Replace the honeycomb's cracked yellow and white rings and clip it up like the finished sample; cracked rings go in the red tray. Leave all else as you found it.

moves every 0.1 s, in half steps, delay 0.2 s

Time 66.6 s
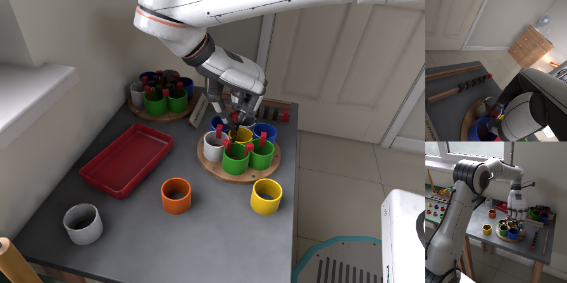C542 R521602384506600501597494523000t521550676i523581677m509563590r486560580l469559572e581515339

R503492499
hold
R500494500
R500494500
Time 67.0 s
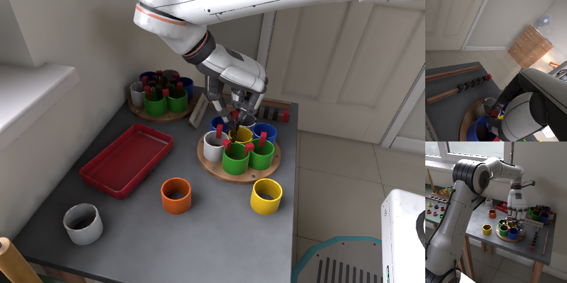C542 R521601384506600501597494523001t521551676i523581677m509564589r486560580l469559572e581514339

R502492501
R502490501
R502482501
R502470501500490500500
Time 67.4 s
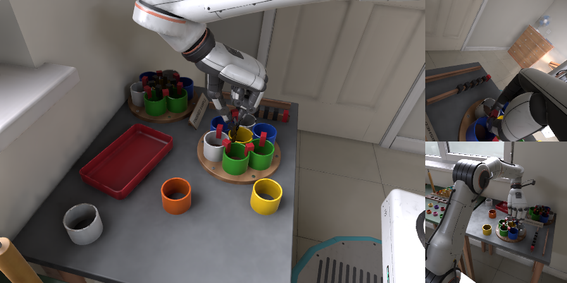C542 R521599384506600501597494523001t521551676i523581677m509564589r486560580l469559572e581514339

R502464501500480500500
R502474511500472500500
R502490526500468500500
R503500539500464500500
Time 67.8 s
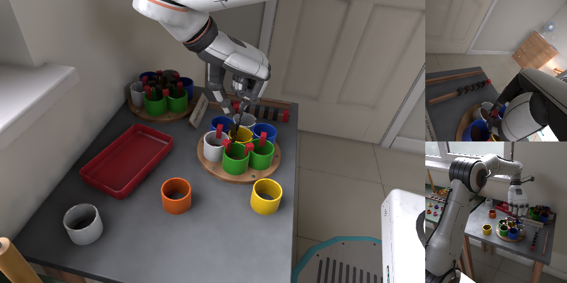C542 R520593385506600502593494536001t521551676i523581677m509564589r486560580l469559572e585511337

R503500547502464501500
R502500549502464501500
R502502549502464501500
R503508547501464503500
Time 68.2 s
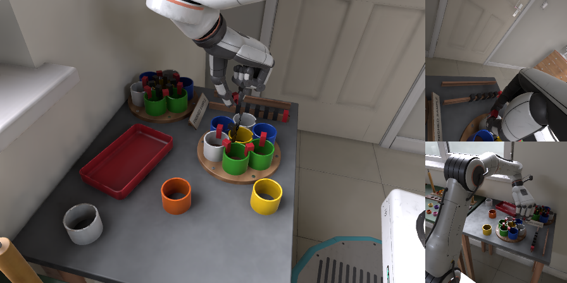C542 R520594396505600503578494562001t521551676i523581677m509564589r486560580l469559572e589509337

R503516546501464503500
R502522543502464501500
R501526540502462501500t504521493
R502530537501464503500
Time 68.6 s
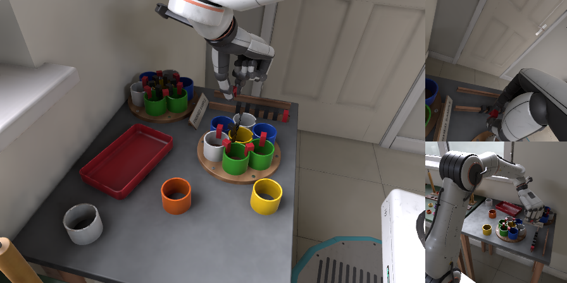C542 R520597404504600504561494579001t521551676i523581677m509564589r486560580l469559572e594506337

R504532533501464503500
R504530527501464503500
R503524522501466503500
R502512511501478503500
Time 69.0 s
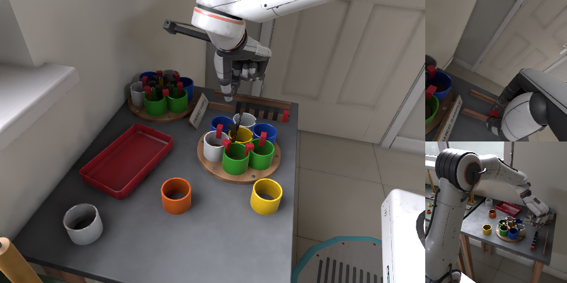C542 R520605412503600505534494594001t522550676i523581677m509564589r486560580l469559572e599504337

hold
hold
hold
R504508501
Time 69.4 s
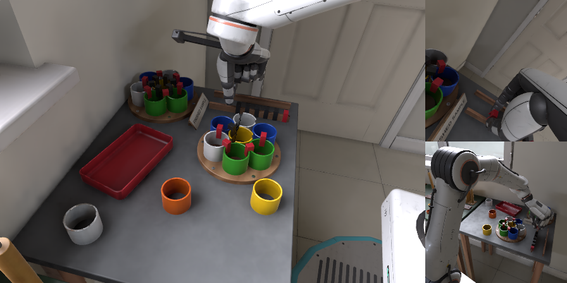C542 R520606413502600505528494596001t522550676i523581677m509564589r486560580l469559572e601503337

R506518502
R506530502
R502534501
R503528499
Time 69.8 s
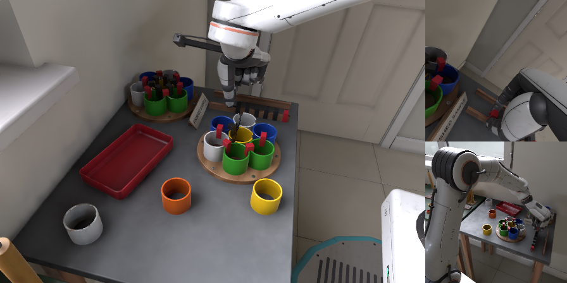C542 R521610414502600505528494596001t522550676i523581677m509564589r486560580l469559572e600503337

R503514499t502516495i503485495
Rt501505499i501495499
Rt500499500i500501500
Rt500499500
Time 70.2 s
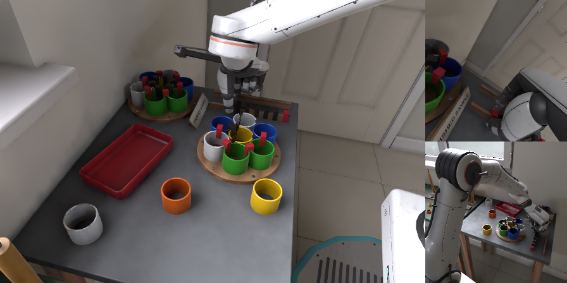C542 R521614413502600506528494596001t522550676i523582678m509564589r486560580l469559572e599504338

Rt500498500i499501500
Rt500498500i499502500
hold
Ri500501499
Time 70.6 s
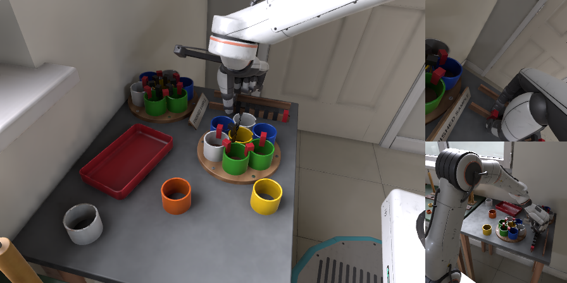C542 R521614413502600506528494596005t522547676i522584678m509564589r486560580l469559572e599504338

Rt500498500i500503500m500500503r500498503l500499502
R502490501t500496500i499505500m500498510r500497509l501497508
R502478501500498500500i499505501m500500508r500499507l500499506
R502454501500490500500t500492500i499509500m500499505r500499504l500499503
R501438496500482500500t500492500i500508500m499498506r500500503l501498504
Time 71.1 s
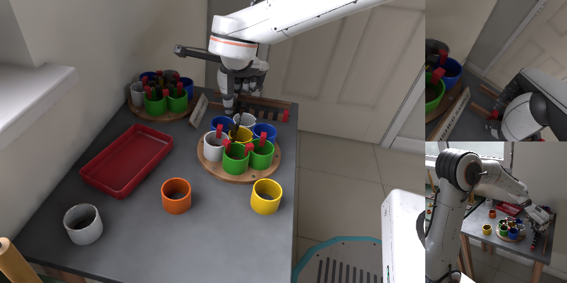C542 R521613414502600506528494596009t522544676i522588678m510562595r486558585l469557577e599504338

R502444488500474500500m499498506l501498505
R501462477500466500500r500500503l501498504
R501466466500464500500m500501503r500500503l501500503
R500464458499464502500r500500503
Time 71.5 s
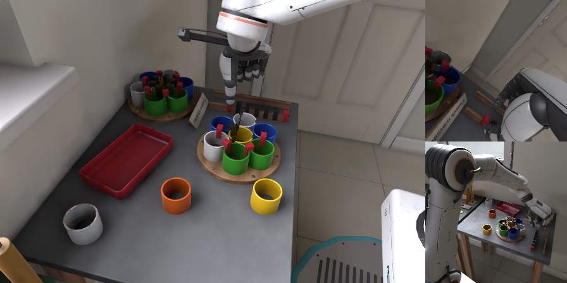C542 R521602412501600506513494599021t521536676i522597678m509560602r486558590l470555582e609499333

R499468453499464502500i499500500m500501502r500500503
R500474449500464500500l500501501
R500482445500464500500
R499490442497464501500
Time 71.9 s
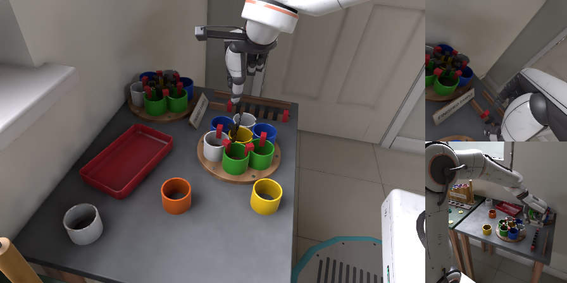C542 R520595401499600506482493598022t521536676i521598678m509561605r486558593l470555585e621496327

R499496442497464501500
R499498442497464501500
R499500442497464501500
R499500447497464501500
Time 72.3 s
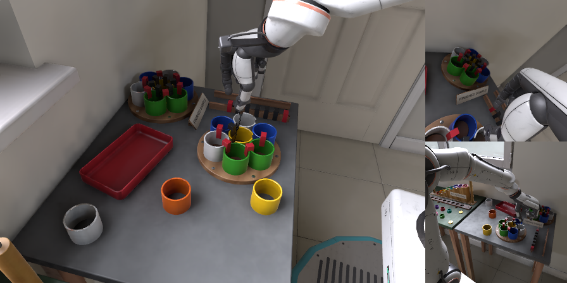C542 R520594390498600506458493591022t521536676i521598678m509561605r486558594l470556585e631495323

R499508455497464501500
R499514466497468501500
R500510481498480499500
R502502494
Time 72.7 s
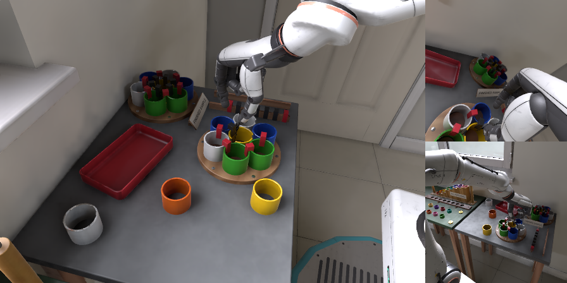C542 R519595379496600505436494576022t521536676i521598678m509561605r486558594l470556585e637495320

hold
hold
R501516503t500501500i500498500
R501534504t500507500i500493500
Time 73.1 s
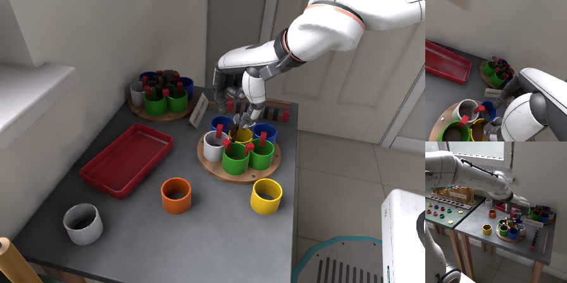C542 R519596378496600505431494572022t521536676i521598678m509561605r486558594l470556585e638495320

R501538504t500510500i501489500
R499530502t500510500i501489500
R501520498t500501500i500497499l500500499
R503512499t501508498i501491497m500500497r500500497l500500497
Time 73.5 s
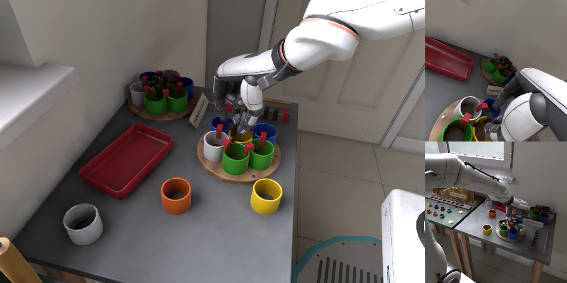C542 R519602378496600504431494573011t521543676i522590678m509561605r486558594l470556585e634495321

R502504501t500501500i500498500m500500501r500499500l500499500
Ri500500502m500500501l500500501
Ri499503501
Rt500511498i501490497m500500497r500501497l501501498
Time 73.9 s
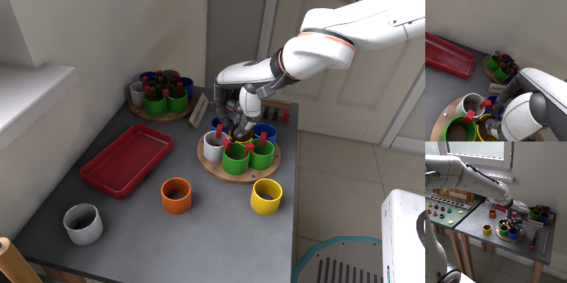C542 R519604378496600504431494573005t522547676i523585678m509562605r486557593l469555585e634495322

Rt502521494i503480493m500499495r500500496l501501496
Rt500498501i500501501m500500501r500500501l501500500
Rt500504499i500496499m500500501r500500501l500500501
Rt501513496i502488496m500501497r499501498l500500498
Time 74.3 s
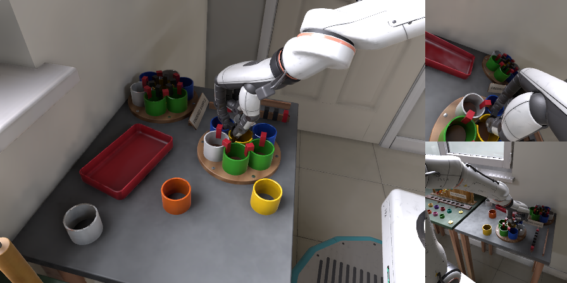C542 R519604378496600504431494573001t522549676i523583678m509561604r486557592l470556583e634495322

Rt502521492i503480492m500500495r500500496
Rt502520493m500500495r500500496l501501496
R500496500t502521493i503480493m500500496r500501496l501501497
R500494500m500500496r500501496l501501497
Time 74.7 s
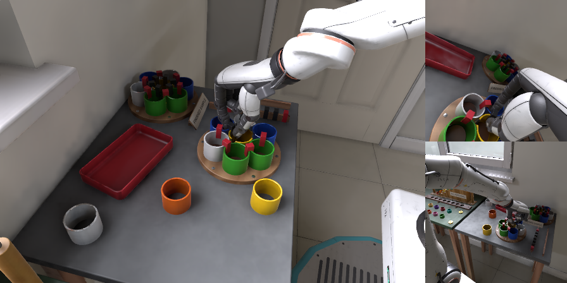C542 R519604378496600504431494573000t522551675i523581677m509562600r486557589l470556580e634495322

R500494500m500500496r500501496l500501497
R502494501m500500496r500501496l500501497
R502494501m500500496r499501496l500501497
R502494501m500500496r499501496l500501497
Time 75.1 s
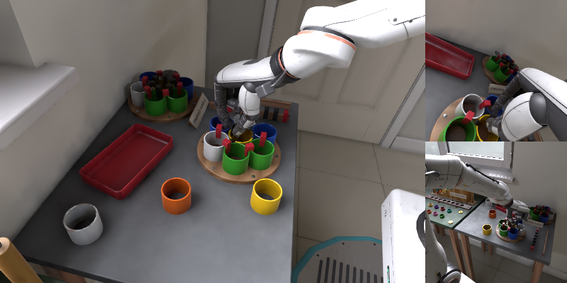C542 R519603378496600504431494572000t522551676i523581677m509562594r486558583l470558576e634495321

R500494500m500501496r499501497l500501497
R500494500
R502494501m500501498r500502499
R502494501
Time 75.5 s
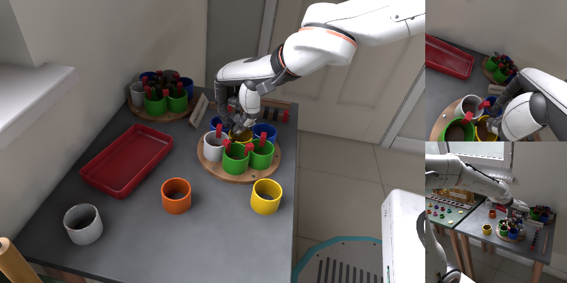C542 R519602378496600504431494573000t522551676i523581677m509563590r486559580l469559573e635495321

R502494501
R500494500
R500494500
hold
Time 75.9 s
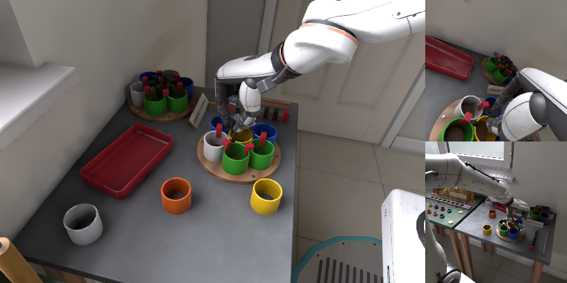C542 R519601378496600504431494573000t522551676i523581677m510564589r486560580l469559572e635495321

R502496501
R502494501
R502492501
R500492500
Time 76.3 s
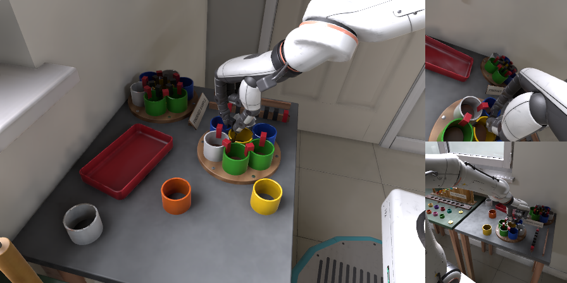C542 R519601378496600504431494573000t522551676i523581677m510564589r486560580l469559572e635495321

R501488498
R503478499500504500500
R502464501499514502500
R499466510500524500500
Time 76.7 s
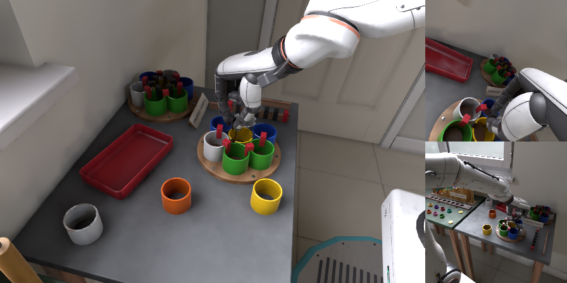C542 R519597378496600504433494574000t522551676i523581677m510564589r486560580l469559572e637495320

R496482524500530500500
R495498540500534500500
R494502553501536498500
R493500559501538498500
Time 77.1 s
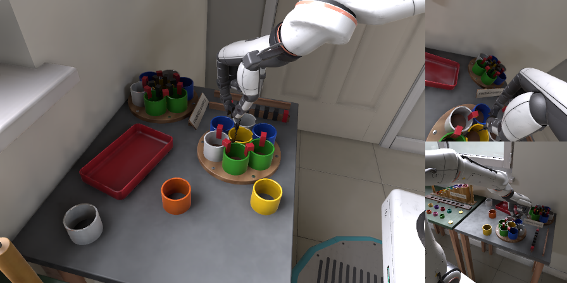C542 R519593383496600505449494586000t522551676i523581677m510564589r486560580l469559572e633495322

R493500559503536499500
R493504559502536501500
R493510557502536501500
R494518555503536499500
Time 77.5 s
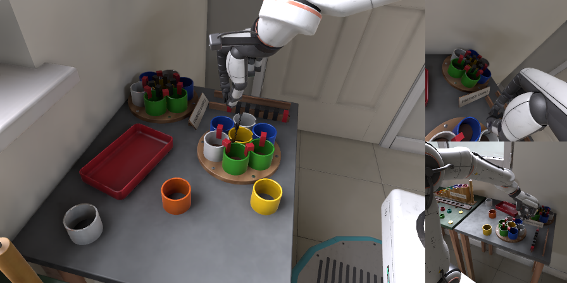C542 R517594396498600505475495597000t522551676i523581677m510564589r486560580l469559572e622496326

R494524553503536499500
R493530551503536499500
R495536547500536500500
R496536541502536501500
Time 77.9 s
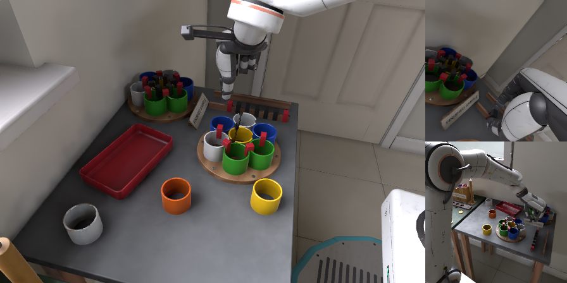C542 R515599407500600506502494600000t522551676i523581677m510564589r486560580l469559572e609499332

R498532531503536499500
R497522520503528499500
hold
hold
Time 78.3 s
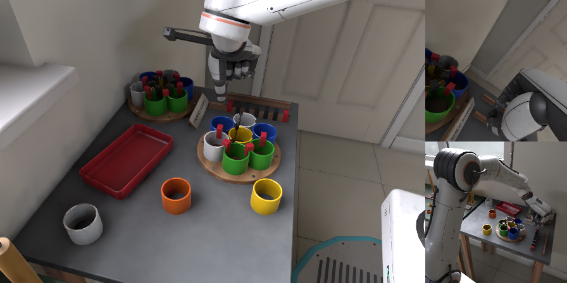C542 R514606415501600506527494596000t522551676i523581677m510564589r486560580l469559572e597505338

R503496499
R503498499500500500500
R503504499
R504514499500502500500
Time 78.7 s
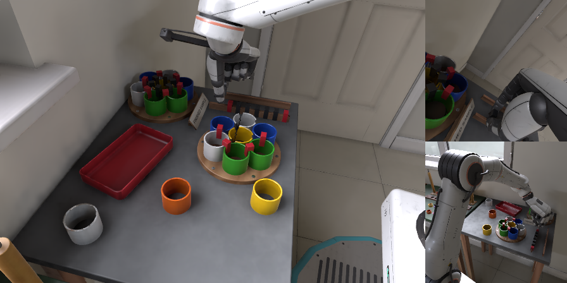C542 R514606415502600506528494596000t522551676i523581677m510564589r486560580l469559572e596505338

R506524500
R504532499
R503532499
R502520501
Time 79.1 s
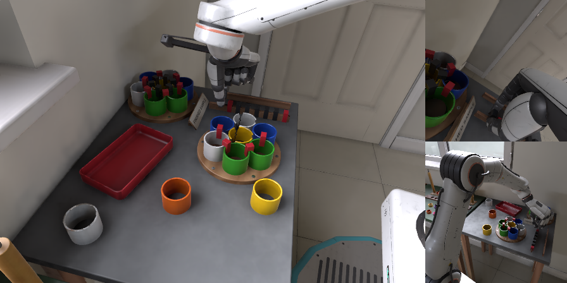C542 R515612415502600506529494595000t522551676i523581677m510564589r486560580l469559572e595506339

R502508501t502510497i502490496
Rt500501500i500499500
Rt500499500i500501500
Rt500498500i500502500
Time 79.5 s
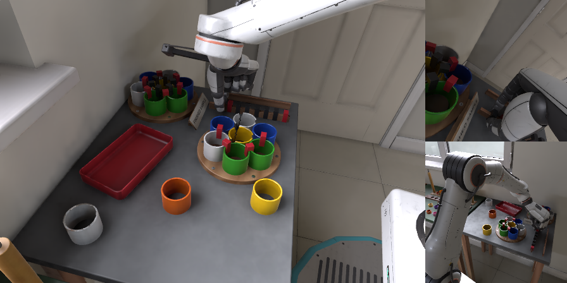C542 R515614415502600506529494595002t522550676i523582678m510564589r486560580l469559572e594507340

Rt500498500i500502500
hold
Rt500499500
hold
R503492499t500495500i499504500m500500503r500499502l500499502
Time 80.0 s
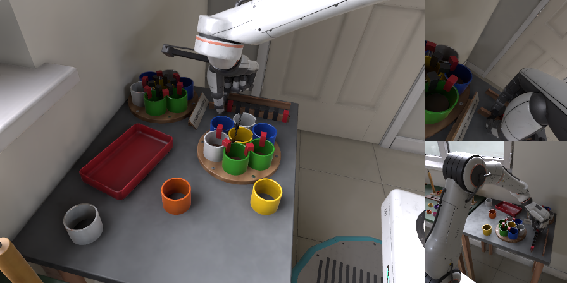C542 R515614415502600506529494595004t521548676i523584678m510564589r486560580l469559572e594507340

R503484499i499505500m500499507r500499505l501498505
R500466500499496502500i499505500m500496508r500498505l501496506
R500444500497490501500m499499509r500498509l501498507
R506436494497482501500t500504501i500496501m499500510r500498510l501498508
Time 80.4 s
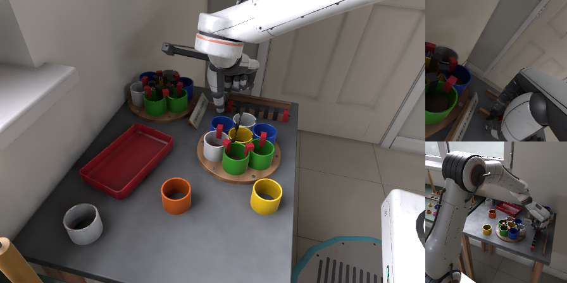C542 R515611415501600506528494596011t521543676i522589678m510562595r486559584l469557577e595506339

R513448481497476501500i500496501
R519458464497472501500i500495500
R524458449496470501500t500503499i500495498
R530462438496470499500t500501500i500499500
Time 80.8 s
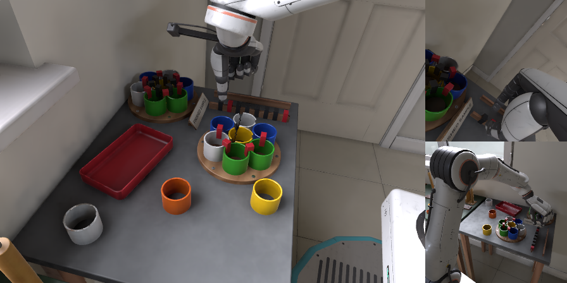C542 R516601412500600504514496599006t521546677i522587679m509562605r486557594l470555584e606500334

R533474433496470499500t500501500
R530494436496470501500
R525512452494472500500
R517518470494478500500
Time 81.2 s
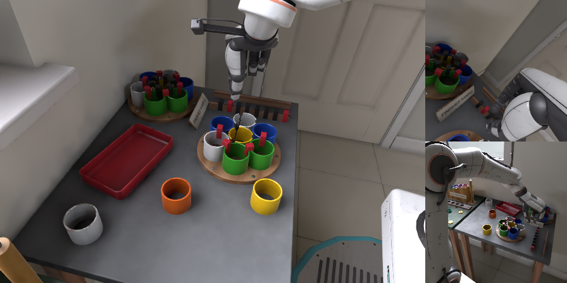C542 R522594398500600503491497600004t521548677i522585679m509562605r486557594l470555585e622496326

R506510487
R503502499498498499500
hold
hold
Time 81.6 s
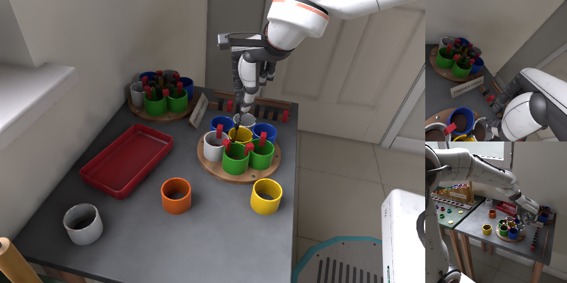C542 R525597393500600500478500598004t522548677i522585679m509562605r486557594l470555585e627495325

R502520501
R501542503
R501548503
R502538501
